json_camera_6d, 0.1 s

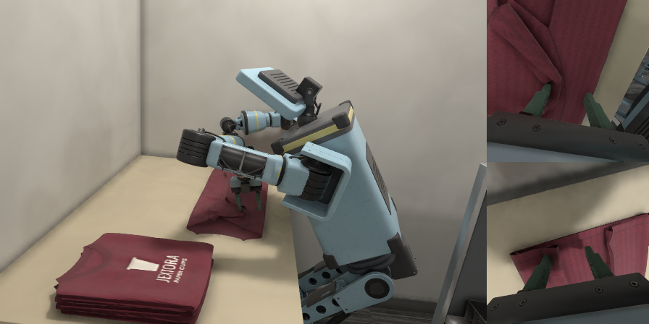R -51 16 1816, 12 95 30, 99 -9 -13, 60. L 23 171 1357, 12 95 30, 99 -9 -13, 60. Base. Camera 617, 9 -95 -31
{"right": {"position": [-0.051, 0.016, 1.816], "rotation": [0.102, -0.314, 0.944, 0.987, -0.086, -0.135], "gripper": 0.060}, "left": {"position": [0.023, 0.171, 1.357], "rotation": [0.099, -0.309, 0.946, 0.987, -0.088, -0.132], "gripper": 0.060}, "base": [0.000, 0.000, 0.000]}

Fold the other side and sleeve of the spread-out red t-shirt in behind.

{"right": {"position": [-0.046, 0.016, 1.816], "rotation": [0.101, -0.314, 0.944, 0.983, -0.117, -0.145], "gripper": 0.060}, "left": {"position": [0.028, 0.171, 1.357], "rotation": [0.099, -0.310, 0.946, 0.983, -0.120, -0.142], "gripper": 0.060}, "base": [0.000, 0.000, 0.000]}
